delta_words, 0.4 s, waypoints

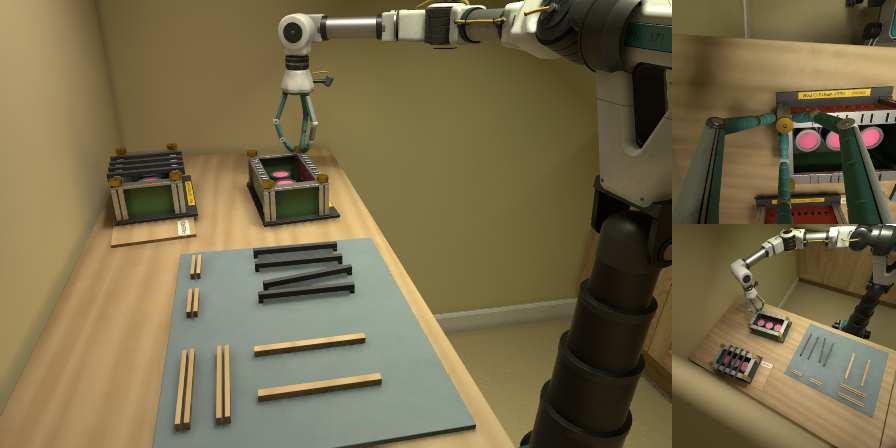R -95 416 1307, 0 100 0, -27 0 -96, 28, tips 0 -21 199, 18 11 199, -17 10 199. Base. Camera 521, 0 44 90, 100 -1 0

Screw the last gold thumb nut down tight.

R down 1 close 6t500507501i498498501m502499500 B500500500
